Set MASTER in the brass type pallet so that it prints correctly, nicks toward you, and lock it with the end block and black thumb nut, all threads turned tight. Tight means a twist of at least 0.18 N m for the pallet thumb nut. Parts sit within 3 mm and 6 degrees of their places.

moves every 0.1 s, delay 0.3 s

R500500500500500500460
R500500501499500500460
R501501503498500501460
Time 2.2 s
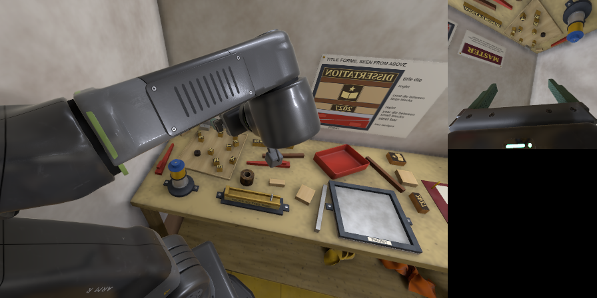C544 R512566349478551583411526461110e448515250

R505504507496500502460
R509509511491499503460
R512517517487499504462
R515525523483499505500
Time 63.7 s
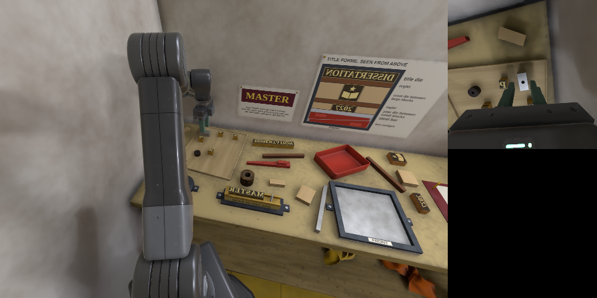C544 R483640428499600500529500596033e473536347

hold
R500506499500499500500
R501512500
R501511500500499500500
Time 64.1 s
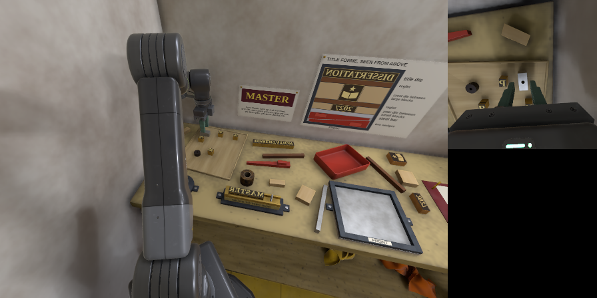C544 R483641428499600500526500597033e473536347

R500506499
hold
hold
R499499499500500499467
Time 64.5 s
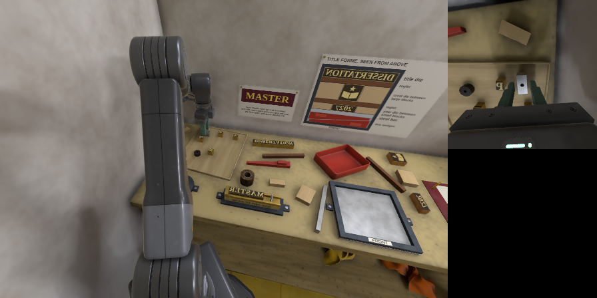C544 R484645428499600500524500597033e473538349

hold
R500499499500500500500
hold
hold
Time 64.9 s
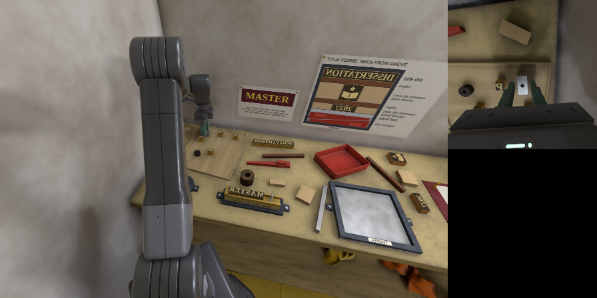C544 R483645428500600500524500597033e473538349

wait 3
R499493499
R499486498
R501477497
R503471494
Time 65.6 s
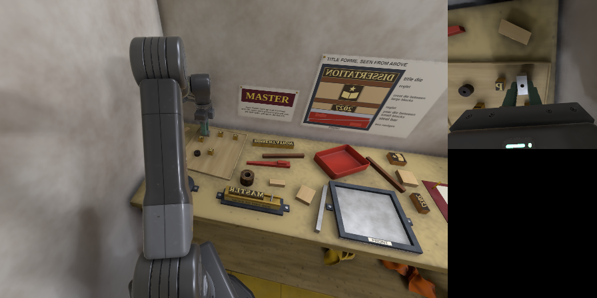C544 R484645428500600500524500597021e473538349

R509469485
R515471476
R522479464
R528488455
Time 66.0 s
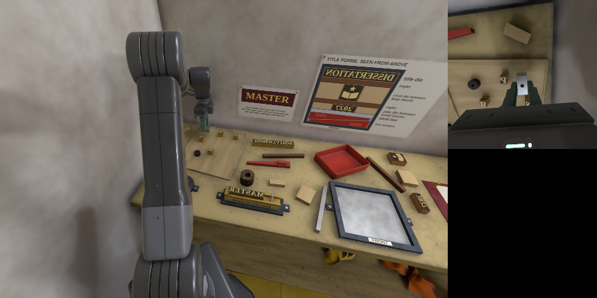C544 R484637427500600500524500597021e473535345

R531494450500499500500
R533497448
R534499447
R534499446
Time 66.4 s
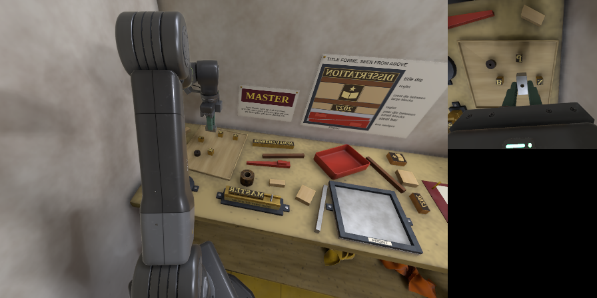C544 R494628412500600500524500597021e478524332

R534499446
R534498446
R533498447
R533499447499499499500
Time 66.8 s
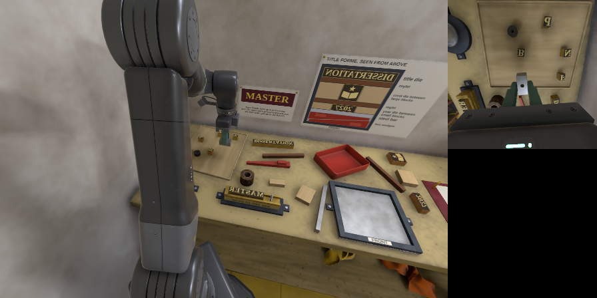C544 R510627386499600500523500597021e484515313

R534499447
R534499447
R532500450
R529501454500499500500
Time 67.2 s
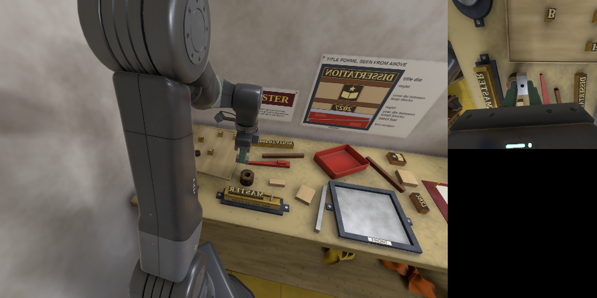C544 R525627363500600500523500597021e487511299

R523503463
R517504473
R511503485
R505501494
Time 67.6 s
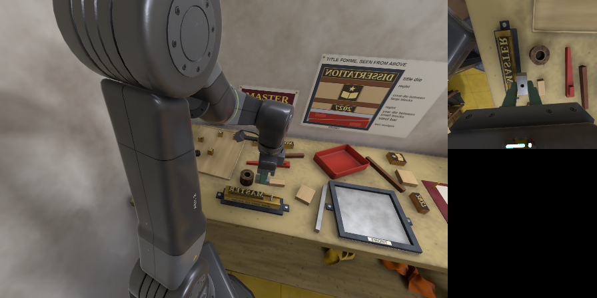C544 R539628342499600501522500598021e489509291

R501500498
hold
hold
hold
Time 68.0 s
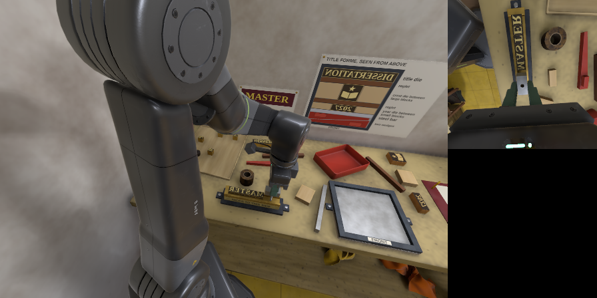C544 R543629336499600500522500598021e490509291

hold
R499500500
R498500501
hold
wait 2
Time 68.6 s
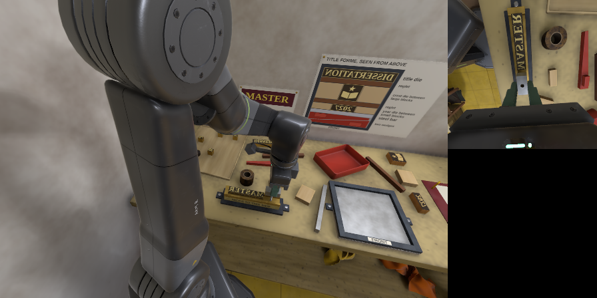C544 R543630336500600500522500598021e490509291

R499501499
R499503499
R499504500
R500505500
R499507500
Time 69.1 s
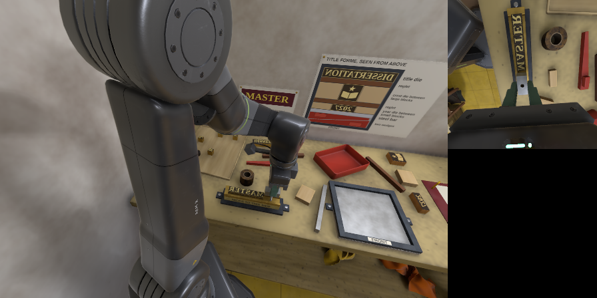C544 R543631336500600500522500598021e490510292

R499511500
hold
hold
hold
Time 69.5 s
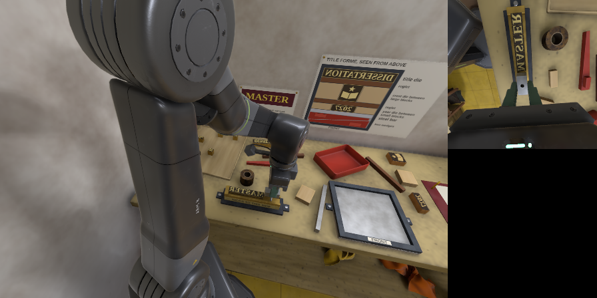C544 R543632336500600500522500598021e491510293

R499503500
R499497500
R499495500
R500494500
R500495500
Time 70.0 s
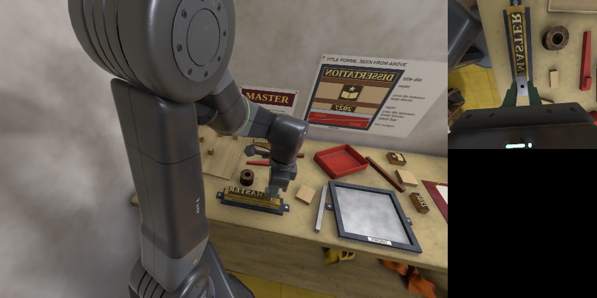C544 R543632336500600500522500598021e491510292

hold
hold
R499499499
hold
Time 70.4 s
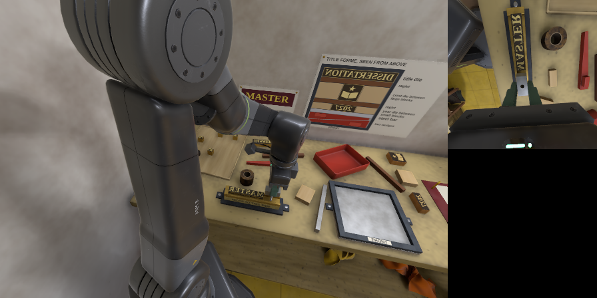C544 R543630336500600500522500598021e490510291

hold
R500501499
R501502499
R501503499
R500505499
R499507499
R499508500
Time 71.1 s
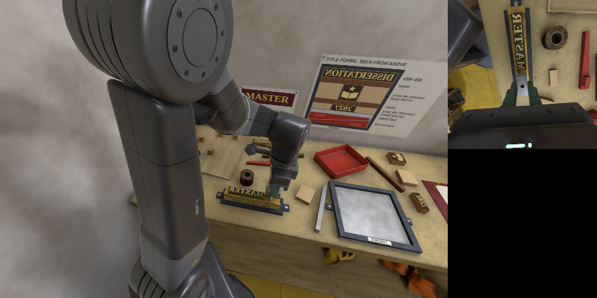C544 R543631336500600500522500598021e491510292

R499505500
R499501500
hold
hold
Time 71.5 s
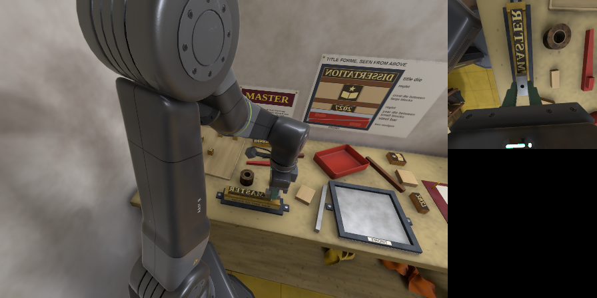C544 R543634335499600500522500598021e492510294

R499504500
R499508500
R499509499
R499509499
R499507500
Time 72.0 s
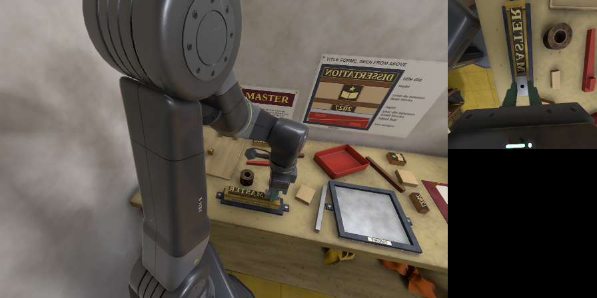C544 R543635336500600500522500598021e493510295

R499504500500500500516
hold
hold
hold
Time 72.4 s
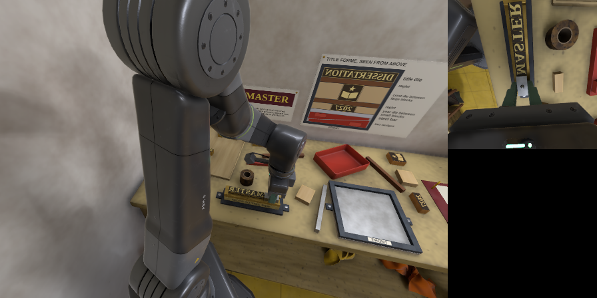C544 R543639336500600500522500598021e495511298

hold
hold
hold
hold
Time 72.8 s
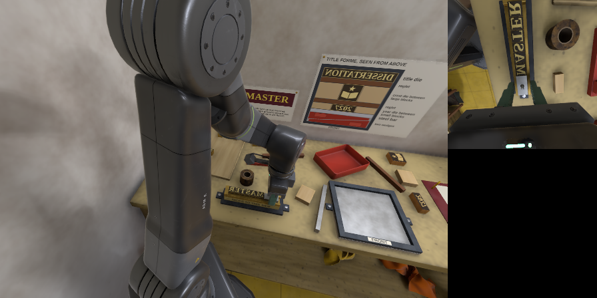C544 R543639336499600500522500598037e495511298

R500495499
R499489500
R497485502
R493484505500498500500
R483489514500495500500
R473494523500492500500
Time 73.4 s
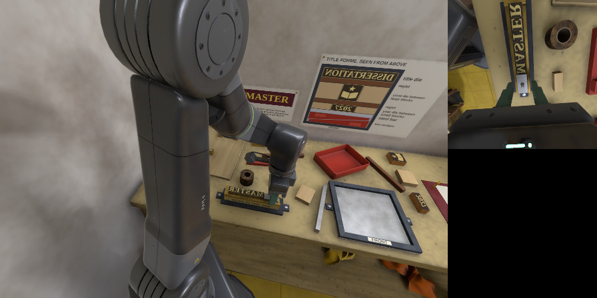C544 R543636336499600500522500598037e493511295

R464498532500488500500
R457499539500485500500
R454500542500483500500
R453500542500482500500
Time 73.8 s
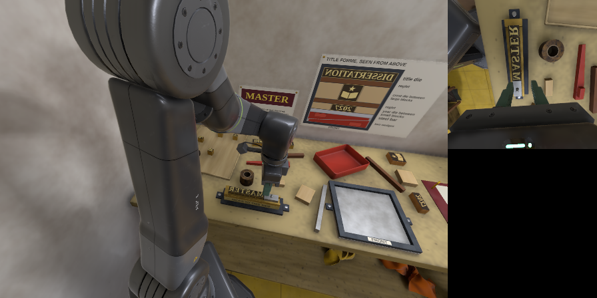C544 R534632344500600500512500599037e488510295

R453500542501482501500
R453501542501482501500
R453504543500482500500
R452508543500482500500
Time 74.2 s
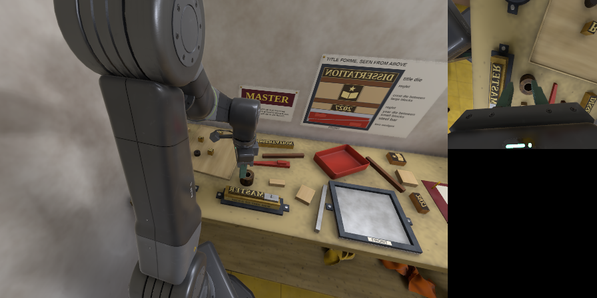C544 R517632360501600499490501599037e484511300

R453510542501483501500
R456511540501484501500
R463512534501487501500
R471511526501490501500
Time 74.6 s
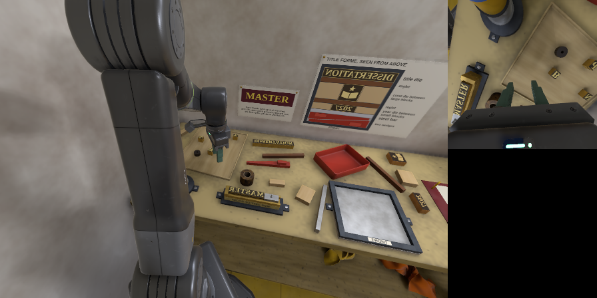C544 R496634379501600499463501593037e478514312

R482508516501494501500
R492505507
R497502502500499500500
hold
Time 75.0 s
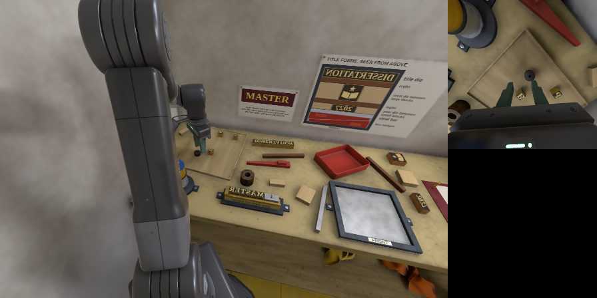C544 R479640394500600500444500583037e471521325

hold
hold
hold
hold
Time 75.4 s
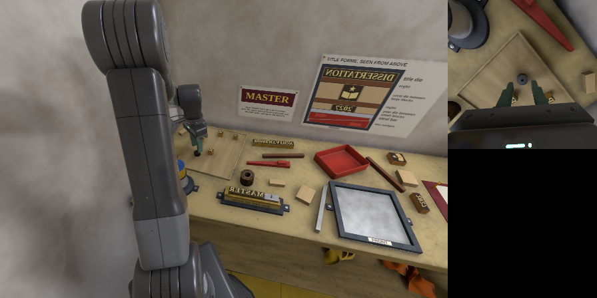C544 R478641396500600500443501582037e471521326

R501499498
hold
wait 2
R499506498
R498512497
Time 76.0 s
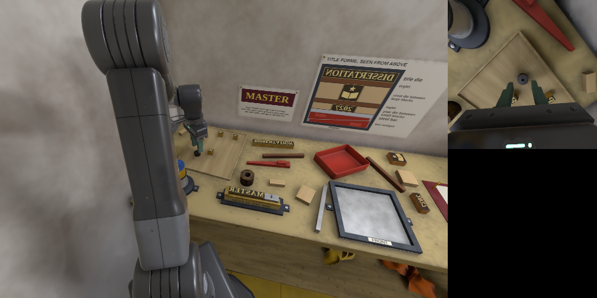C544 R478641396500600500443500582037e471521326

R498512498
R499509499
R500506499
R500504499
R500502499
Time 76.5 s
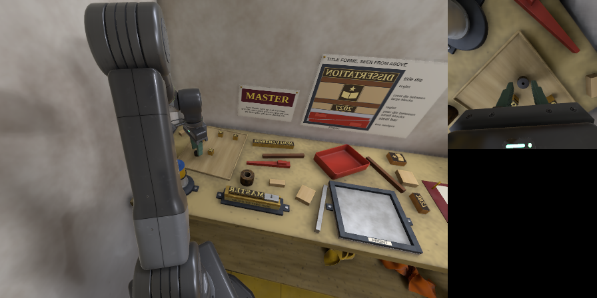C544 R477645395500600500443500582037e470522328

hold
hold
R500499499500500500481
hold
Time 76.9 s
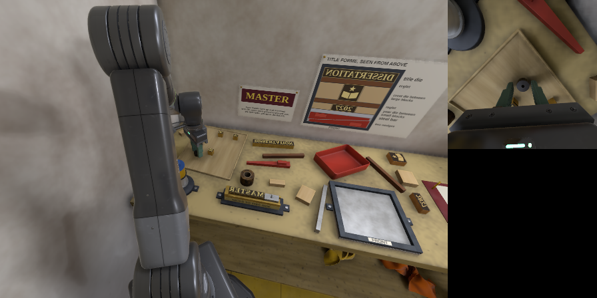C544 R477647395500600499443501582037e470523330

hold
hold
hold
hold
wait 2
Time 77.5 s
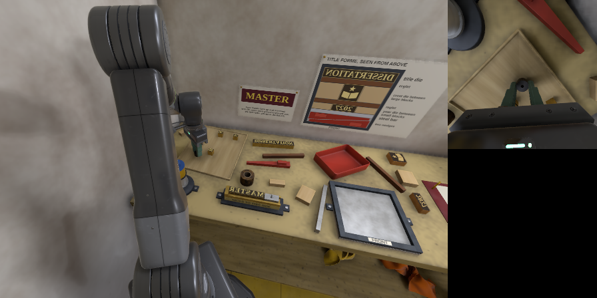C544 R477647395500600499443501582024e470523330

R500493499500500500490
R501486498
R503478496
R506472493
R515470485
R525473476500499500500
R535480467500498500500
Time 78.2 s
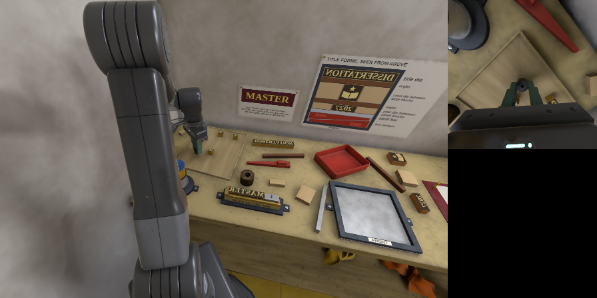C544 R478642395500600499443500582024e471521326

R542488461500498500500
R545495458500497500500
R546499457500497499500
R547500457500497499500
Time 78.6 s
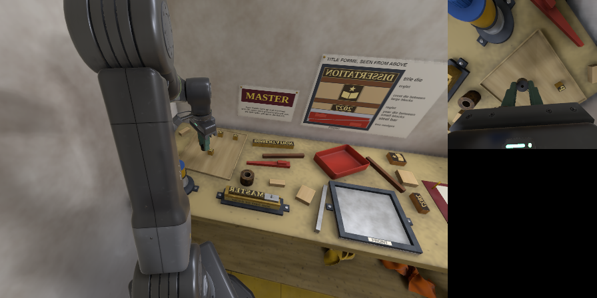C544 R491630383500600500441500581024e478513309

R547499457
R547500457499498499500
R546500457499497499500
R546501458500497499500
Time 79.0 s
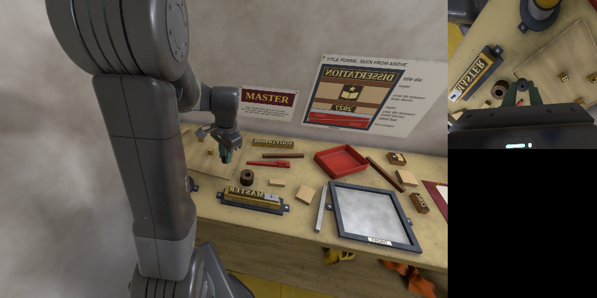C544 R511629364499600501438499578024e483510298

R544502460500498499500
R537504466499498499500
R529505473499498499500
R518504484
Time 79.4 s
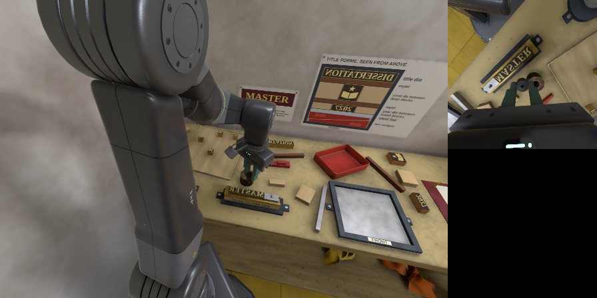C544 R532629346499600501435499576024e487509292

R508502493
R502501498
R500500499
hold
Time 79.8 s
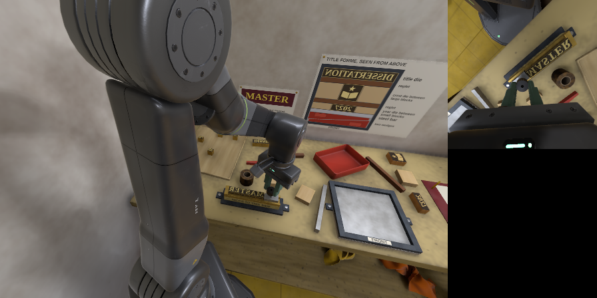C544 R542631336500600500434500575024e490510292

hold
hold
hold
R499500500
R499500501
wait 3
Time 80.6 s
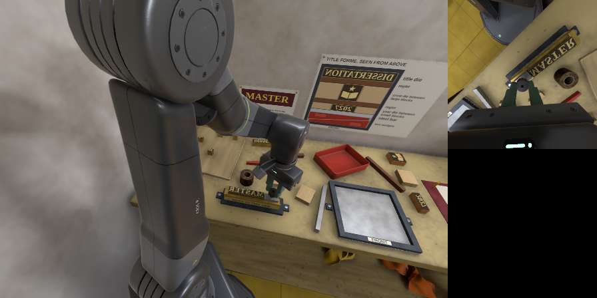C544 R543631336500600500434500575024e491510292

R499501500500498500500
R499503500500497500500
R499505500
R499505499
R499506499
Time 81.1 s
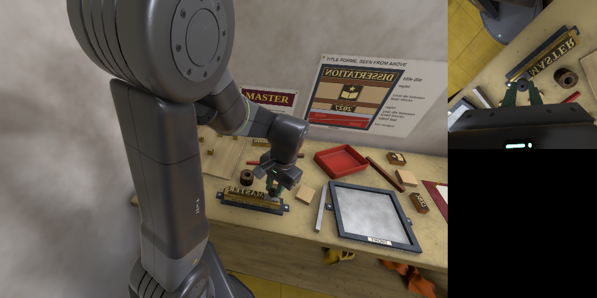C544 R543632336500600500432500574024e491510293

R499506500
R499504500
hold
hold
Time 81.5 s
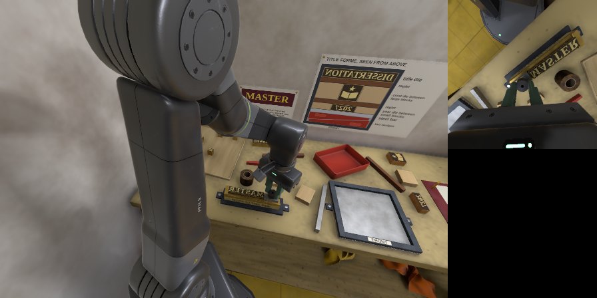C544 R543635336500600500432500573024e492510294

R499502500500524500500
R499502500500549500500
R499502500500558500500
R499502500500559500500
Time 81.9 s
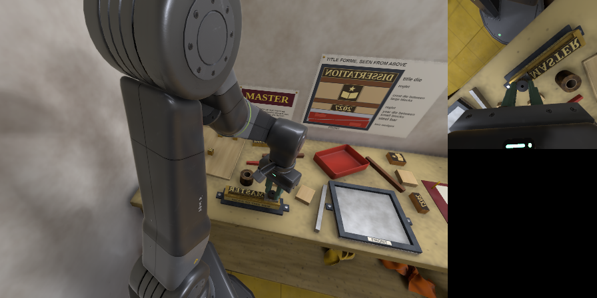C544 R543635336500600500436500576024e492510295

R499502500500560500500
R499502500500560500500
R499502500500559500500
R499502500500559500500
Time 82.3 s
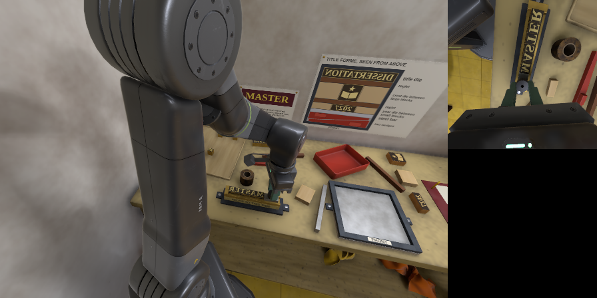C544 R543635336500600500517500599024e492510295

R499502500500559500500
R499502501500559500500
R499502501500559500500
R499502501500559500500
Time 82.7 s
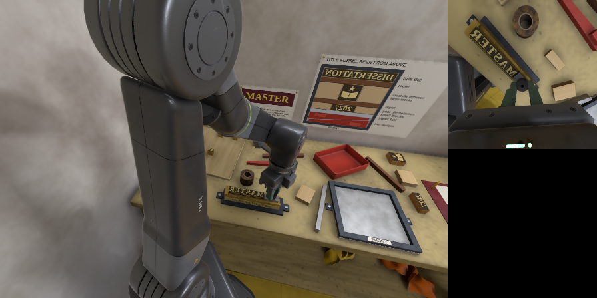C544 R543635336500600500588500548024e492510295

R499502501500560500500
R499502501500560500500
R499502501501559500500
R500502500501559500500
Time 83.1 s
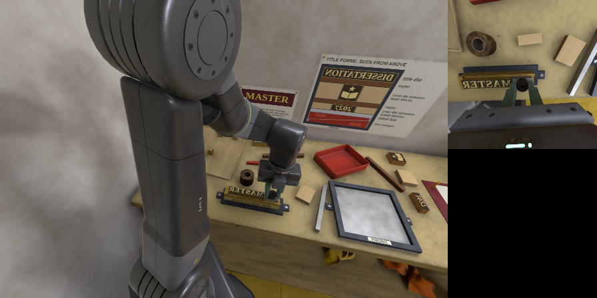C544 R543635336500600500592500462024e493510295

R500502500500559500500
R500502500500559500500
R500502500500559500500
R500502500500559500500
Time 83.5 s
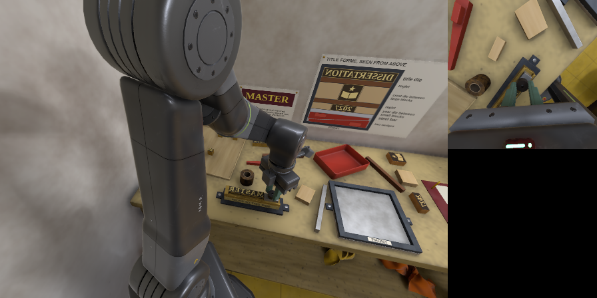C544 R543635336500600500527500404024e493510295

R500502500500559500500
R500502500500560500500
R500502500500560500500
R499502500500559500500
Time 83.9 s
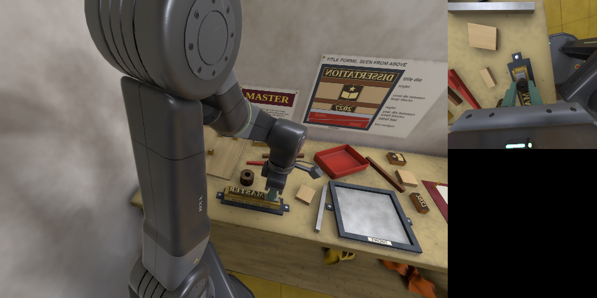C544 R543635336500600500442500418024e493510295

R499502500500559500500
R499502500500555500510
R499502500500534500509
R499502500500512500500
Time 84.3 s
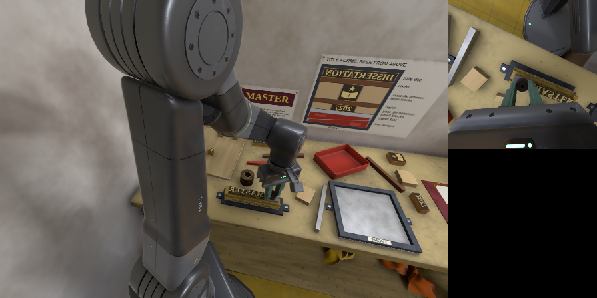C544 R543635336500600500400500494024e493510295

hold
hold
R499499499
hold
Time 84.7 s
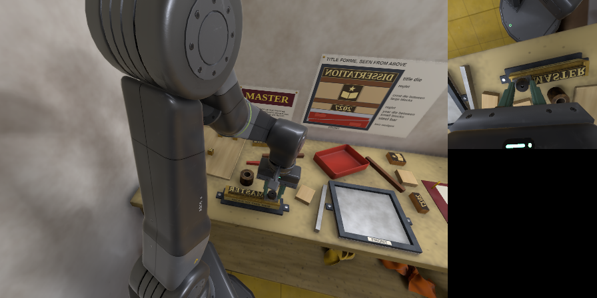C544 R543635336500600500406500535033e493511295

hold
hold
hold
hold
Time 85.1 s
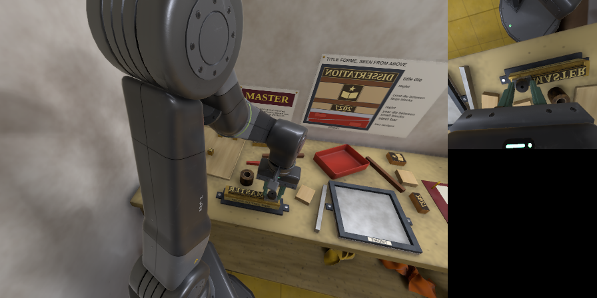C544 R543635336500600500406500535033e493511295

R500500500500484500500
R500500500500467500500
R499499500500454500500
R499499499500446499500
R499500499500443499500
R499500500500442500500
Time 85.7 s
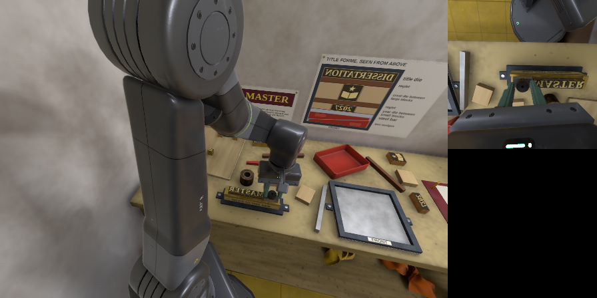C544 R543635336500600500400500492033e493511295

R499499500500442500500
R499499500500442500500
R499500500500441500500
R499500500500441500500
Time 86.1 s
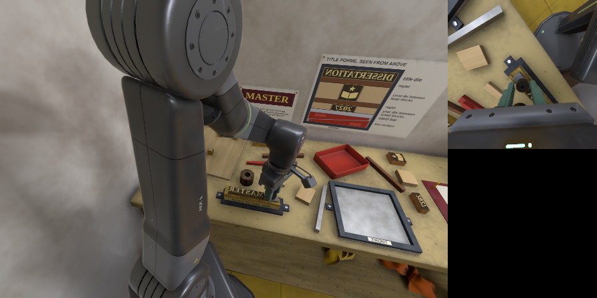C544 R543635336500600500443500418033e492510295

R499500499500442500500
R499500499500442500500
R500499500500442500500
R500499500500442500500
